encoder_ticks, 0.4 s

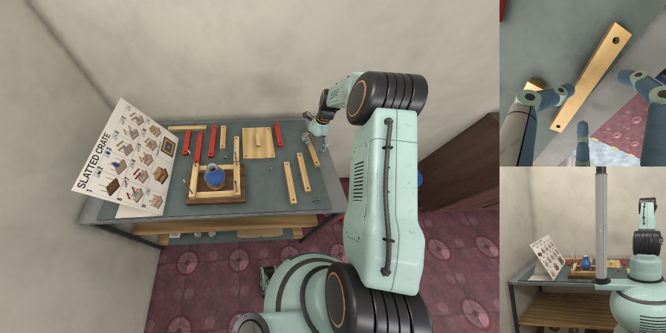R joints 12 54 74 2 48 73, 600 -132 56, 1 0 -100, 6 -100 0, 75, tips 0 -21 146, 50 29 146, -50 29 147. Torso joints 319. Base. Camera 38 206 737, 54 -3 -84, -5 -100 0
2189,2664,2888,2066,2590,2880,75,0,-21,146,50,29,146,-50,29,147,319,0,0,2048

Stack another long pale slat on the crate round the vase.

2187,2695,2885,2066,2562,2881,75,0,-20,146,51,29,146,-50,29,147,319,0,0,2048
